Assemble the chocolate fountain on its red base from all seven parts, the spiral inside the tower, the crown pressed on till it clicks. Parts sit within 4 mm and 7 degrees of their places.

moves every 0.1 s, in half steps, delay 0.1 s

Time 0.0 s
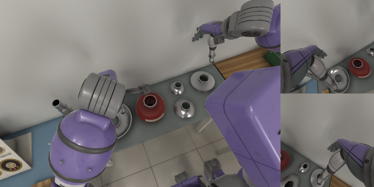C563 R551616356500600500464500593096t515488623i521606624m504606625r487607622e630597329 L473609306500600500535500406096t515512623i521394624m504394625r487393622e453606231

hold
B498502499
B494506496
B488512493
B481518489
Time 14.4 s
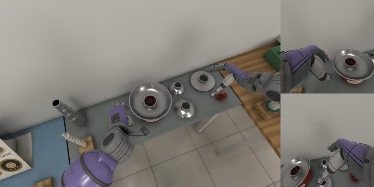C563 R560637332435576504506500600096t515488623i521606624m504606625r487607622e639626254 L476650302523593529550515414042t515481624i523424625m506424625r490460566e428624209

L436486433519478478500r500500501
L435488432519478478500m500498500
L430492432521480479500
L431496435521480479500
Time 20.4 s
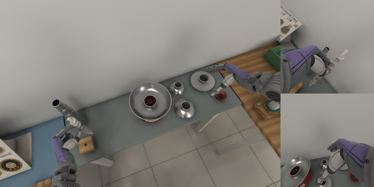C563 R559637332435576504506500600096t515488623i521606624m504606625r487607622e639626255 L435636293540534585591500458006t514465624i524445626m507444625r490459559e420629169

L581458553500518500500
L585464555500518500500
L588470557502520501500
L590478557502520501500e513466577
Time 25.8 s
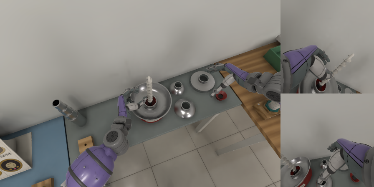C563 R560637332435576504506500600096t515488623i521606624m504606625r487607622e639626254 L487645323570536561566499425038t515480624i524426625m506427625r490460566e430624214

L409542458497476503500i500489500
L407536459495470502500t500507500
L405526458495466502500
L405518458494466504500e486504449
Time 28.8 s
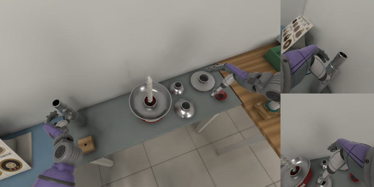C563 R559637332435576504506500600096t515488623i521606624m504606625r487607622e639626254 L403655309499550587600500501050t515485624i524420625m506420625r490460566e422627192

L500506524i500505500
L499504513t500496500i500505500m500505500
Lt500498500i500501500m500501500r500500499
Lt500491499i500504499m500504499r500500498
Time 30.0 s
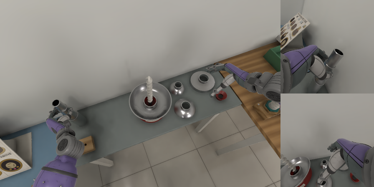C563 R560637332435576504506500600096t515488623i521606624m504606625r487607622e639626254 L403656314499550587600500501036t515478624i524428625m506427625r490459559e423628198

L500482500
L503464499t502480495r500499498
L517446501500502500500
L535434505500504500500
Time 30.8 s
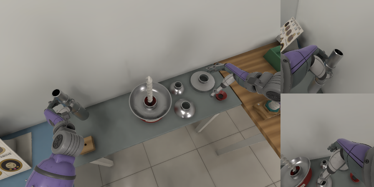C563 R560637332435576504506500600096t515488623i521606624m504606625r487607622e639626254 L417634316508550586600500490036t515478624i524428625m506427625r490458556e424620199

L571420513500522500500
L571424513500522500500
L573424514500524500500
L571428513500524500500
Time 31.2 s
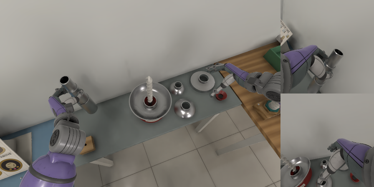C563 R560637332435576504506500600096t515488623i521606624m504606625r487607622e639626254 L431619318521550584597500476036t515478624i524428625m506427625r490458556e425616201

L573424514500524500500e516468523
L573426514500522500500t503479495r500499500e519462524
L573426514500522500500
L575428515501522498500e525474536
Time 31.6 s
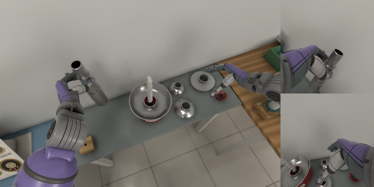C563 R559637332435576504506500600096t515488623i521606624m504606625r487607622e639626254 L450601321537550578590500457036t515478624i524428625m506427625r490457556e430608208

L577428516503522499500e528478539
L574432517500522500500
L577430516500524500500
L577432516502522501500
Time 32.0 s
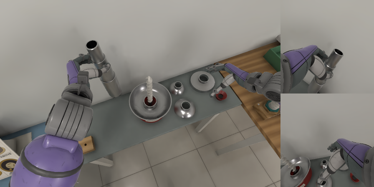C563 R559637332435576504506500600096t515488623i521606624m504606625r487607622e639626255 L465588324548550572583500444036t515478624i524428625m506427625r490457556e435604214

L578434517502522501500e545474545
L581436520500522500500
L581446520500520500500
L576454518500516500500
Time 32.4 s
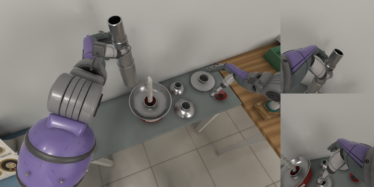C563 R559637332435576504506500600096t515488623i521606624m504606625r487607622e639626254 L483574327559550563573500431036t515478624i524428625m506427625r490457556e446597224

L568468514503512499500
L558486514503508499500
L533504509500504500500
L518514504
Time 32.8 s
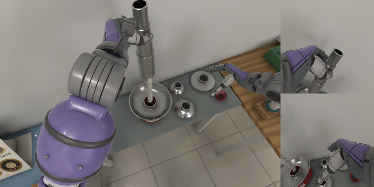C563 R560637332435576504506500600096t515488623i521606624m504606625r487607622e639626254 L497569330564550558567500425036t516478624i524428625m506427625r490457556e455593230

hold
L500504500
hold
hold
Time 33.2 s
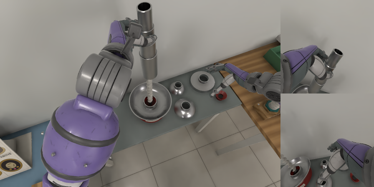C563 R559637332435576504506500600096t515488623i521606624m504606625r487607622e639626254 L498571330565550558566500425036t516478624i524428625m506427625r490457556e456594231

L500512500498500504500
L502528501497500505500
L502540501e483512494
L502548501499500502500
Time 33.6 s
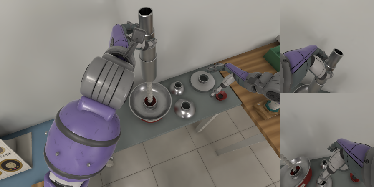C563 R560637332435576504506500600096t515488623i521606624m504606625r487607622e639626254 L498576331563552557567501425036t516478624i524428625m506427625r490457556e454595230

L500560500
L500572500
L498580499
L498584499e471538491
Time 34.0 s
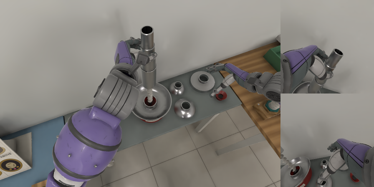C563 R560637332435576504506500600096t515488623i521606624m504606625r487607622e639626254 L498589331563553557567501425036t516478624i524428625m506427625r490457556e449601230

L500586500e474538490
L500588500e477538492
L500588500e479542493
L500584500e483538494
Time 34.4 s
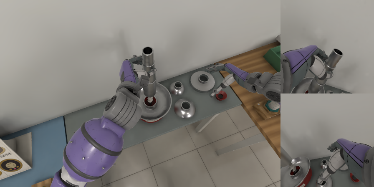C563 R560637332435576504506500600096t515488623i521606624m504606625r487607622e639626254 L498608331563553557567501425036t516478624i524428625m506427625r490457556e443610228

L501572498e485532493
L501562498
L500548500
L500530500
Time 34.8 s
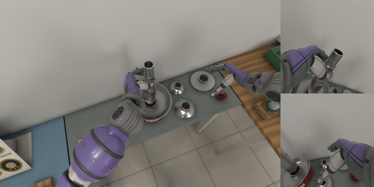C563 R560637332435576504506500600096t515488623i521606624m504606625r487607622e639626254 L498624330563553557567501425036t516478624i524428625m506427625r490457556e440617227

L500514500
hold
L500500500
hold
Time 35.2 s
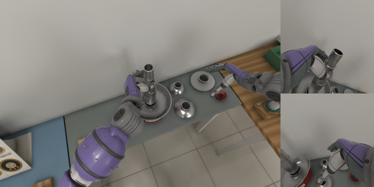C563 R560637332435576504506500600096t515488623i521606624m504606625r487607622e639626254 L498626331563553557566501425036t516478624i524428625m506427625r490457556e440620226

hold
L498508499
L499516497497500501500
L499522497
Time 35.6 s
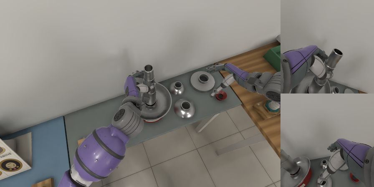C563 R560637332435576504506500600096t515488623i521606624m504606625r487607622e639626254 L498628330563553557567501425036t516478624i524428625m506427625r490457556e439620226

L500522500
L500528500
L500532500m499509498
L500528500e495510496
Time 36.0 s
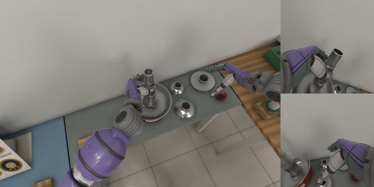C563 R559637332435576504506500600096t515488623i521606624m504606625r487607622e639626254 L498635330563554556566501425036t516478624i524428625m506427625r490457556e439624226

L501524498e497502497
L501512498e500500500
Le500504500
hold
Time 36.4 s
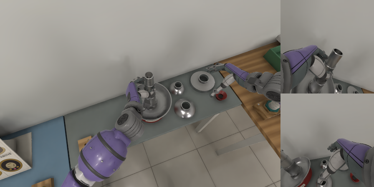C563 R560637332435576504506500600096t515488623i521606624m504606625r487607622e639626254 L498638330563554556566501425036t516478624i524428625m505427625r490457556e439624226

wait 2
Lt502484496i499508498m500507498
L499500502t500495499i500503499m500503499
Lt500501500i500499500m500499500
Lt500501500
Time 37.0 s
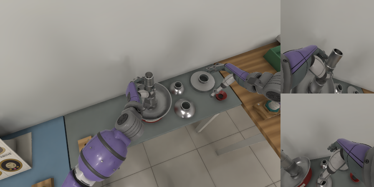C563 R560637332435576504506500600096t515488623i521606624m504606625r487607622e639626254 L498638330563554556566501425037t516479624i524427625m506427625r490457556e439624226

Lt500501500i500498500m500498500
Lt500501500i500497500m500497500
Lt500506500i500494500m500494500r500501501
Lt500508500i500493500m500493500r500501505
Lr500503506
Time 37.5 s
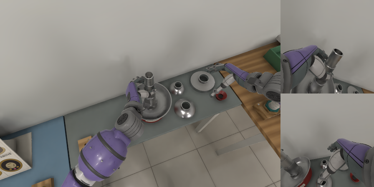C563 R560637332435576504506500600096t515488623i521606624m504606625r487607622e639626254 L498638330563554556566501425050t515485624i524421625m506420625r490458558e439624226

Li500497500m501498500r500502507
Ri499500500m500491500r500498500 Lr500501505
Ri497500500m500470494r500475500
Ri495500500m501448474r501445484 Lr500500502
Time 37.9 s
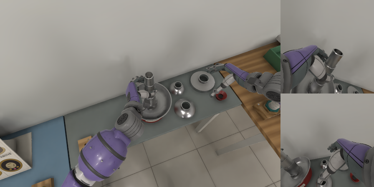C563 R560637332435576504506500600096t515488623i520606624m504600625r487604622e639626254 L498638330563554556566501425056t515489624i524418625m506418625r490460565e439624226

Ri495500500m502451454r502442458
Rm502472458r502464447
Rr501490466
Rr501499486
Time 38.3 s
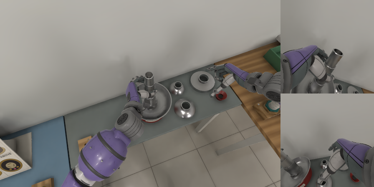C563 R560637332435576504506500600072t515488623i515605624m506544578r489540574e639626254 L498638330563554556566501425056t515489624i524418625m507418625r490460566e439624226

Rr501500495
hold
hold
hold
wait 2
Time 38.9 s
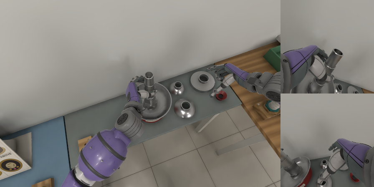C563 R560637332435576504506500600072t515488623i515605624m506544575r490540566e639626254 L498638330563554556566501425056t515489624i524418625m507418625r490460566e439624226

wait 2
R507510514499502502500t500505502i500490502 L488496488
R517524530501506503500t500510502 L475494477
R525540545502514505500t500508501i500492501 L467492471
R533554557503520508500t500505500i500496500 L463492465
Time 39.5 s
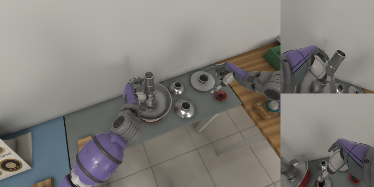C563 R562640336434575506509500600060t515495625i515596626m506544575r490540566e639627255 L495637327563554556567501425056t516489624i524418625m507418625r490460566e437624223

R536564561504526511500t500503500 L458492458500498500500
R538572562506530511500t500503500i500497500 L451492449499494497500t499503500i500497500m500497500e467492443
R536572556506528511500t500515501i501485501m500500497r500500498 L447490444497490497500t499508500i500492500m500492500
R535576554505528513500t500503500i500497500m500500499r499500500 L445488443497488497500t500513500i500487500m500487500
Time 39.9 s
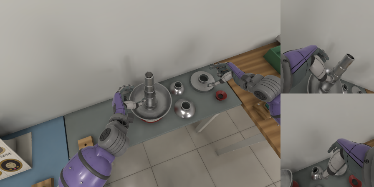C563 R570654350431570521528499596053t515500625i515592626m506544575r490540566e638634255 L485635317561553558569500428059t515490624i524416625m507416625r490460566e430624213

R534576551505530513500t500498499i500505499r500500501 L452490451496490498500t500516500i500486500m500484500
R533582548506530511500m500500501 L459490459496492498500t500511500i500489500m500489500
R529580542506528511500m500500501 L472492474i500495500
R523574537504526511500i500501500 L483496485
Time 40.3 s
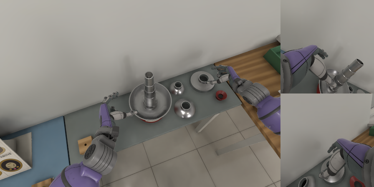C563 R577671361432562538548499588052t515501624i515593625m506544574r490540566e636643255 L474632308558553562574497433093t515507624i524399625m507399625r490460566e425624201

R519564531503520508500 L493498492500500500500
R512550521503512503500
R507538514501508503500
R502524510
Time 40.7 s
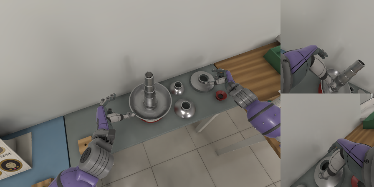C563 R581684367434558548558500581053t515501624i515593625m506544574r490540566e630652256 L473632306558553562574497433093t515507624i524399625m507399625r490460566e424624198

R500512504
hold
hold
hold
R493512506t500503500i500498500
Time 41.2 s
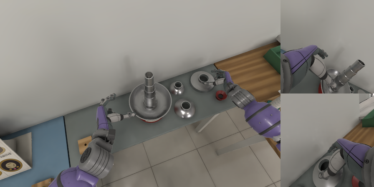C563 R581686368434557548559500581053t515501624i515593625m506544574r490540566e628653257 L473632306558553562574497433093t515507624i524399625m507399625r490460566e424624198

R487522509t500508501i500492501m500500499r500500499
R482530509t500504500i500497500m499500500r499500500
R485528508t500503500i500497500m499500500
R488522508t500509500i500492500m500500499r500500499
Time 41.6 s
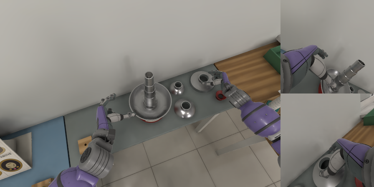C563 R579690370434558548559501581045t515506625i515588626m506544574r490540566e625655258 L473632306558553562574497433093t515507624i524399625m507399625r490460566e424624198

R492516507t500504500i500496500m501500500r501500500
Rt500504500i500495500
R499504502t500503500i500496500
Rt500512499i501487499m500500498r500500498
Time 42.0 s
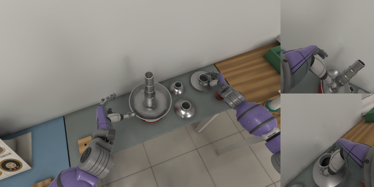C563 R577694371434558548559500581037t515511624i515583626m506544574r491540566e621656259 L473632306558553562574497433093t515507624i524399625m507399625r490460566e424624198

Rt501520497i502480497m500500497r499500497
Rt501521497i502480497m500500497
Rt501523496i501478496m500500497r500500497
Rm500500497r500500497
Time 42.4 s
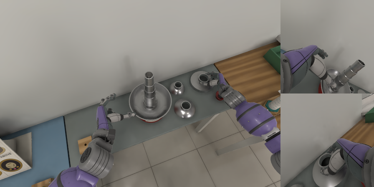C563 R577694371434558548559500581033t515514624i516580625m507544571r490540563e621656259 L473632306558553562574497433093t515507624i524399625m507399625r490460566e424624198

Ri502478496m500500497
Rm500500497r500501497
hold
R500490500m500500497r500501497
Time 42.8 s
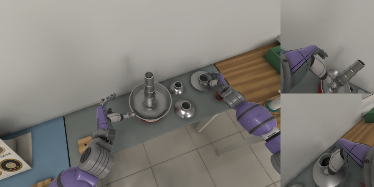C563 R577694371434558548559500581033t515514624i515580625m507544567r490541560e621657259 L473632306558553562574497433093t515507624i524399625m507399625r490460566e424624198

R500472500e511484501
R495446496e519474502
R489424490502498501500m500501498r500501499e526466501
R481410484500494500500
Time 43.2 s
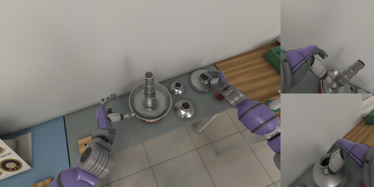C563 R576688371434558548559500581033t515514624i515580625m507544564r490542557e623654259 L473632306558553562574497433093t515507624i524399625m507399625r490460566e424624198

R473404478500490500500
R467400476500488500500
R465404475500488500500
R462404473500486500500
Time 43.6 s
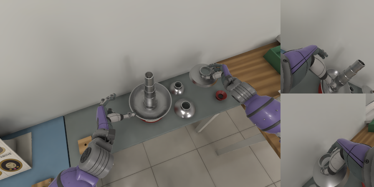C563 R571668367431557545554500584033t515514624i515580625m507545563r490543556e628645259 L473632306558553562574497433093t515507624i524399625m507399625r490460566e424624198

R458406472500486500500
R454408470500486500500
R453412469500486500500
R448410469500486500500
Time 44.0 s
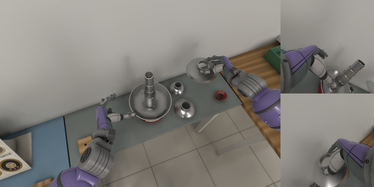C563 R562648361427557538546500589033t515514624i515580625m507545563r490543556e629636260 L473632306558553562574497433093t515507624i524399625m507399625r490460566e424624198

R446412468500486500500
R444418468500486500500
R441418466500486500500
R438422467500486500500
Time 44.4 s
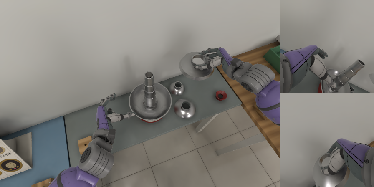C563 R550629353424557530537500593033t515514624i515580625m507545563r490543556e625628263 L473632306558553562574497433093t515507624i524399625m507399625r490460566e424624198

R435426465500488500500t503522496
R431434464500488500500
R425438463500486500500
R420446463500486500500
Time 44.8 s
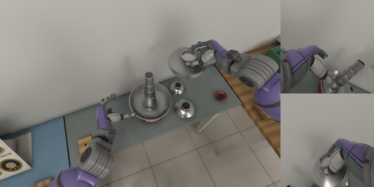C563 R535613345421558522527500596033t516514624i515580625m507545563r490543556e616620265 L473632306558553562574497433093t515507624i524399625m507399625r490460566e424624198

R414456462500488500500
R411468463502488501500
R413484464500490500500
R421500470499492502500
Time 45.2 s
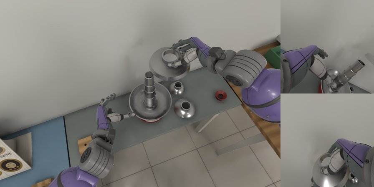C563 R516603337420558514517500598033t516514624i515580625m507545563r490543556e604613267 L473632306558553562574497433093t515507624i524399625m507399625r490460566e424624198

R434512476499494502500
R454518485
R471518491
R485514495
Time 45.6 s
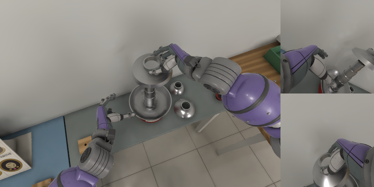C563 R502605332419557511513500599033t516514624i515580625m507545563r490543556e595613267 L473632306558553562574497433093t515507624i524399625m507399625r490460566e424624198

hold
hold
hold
R501518498
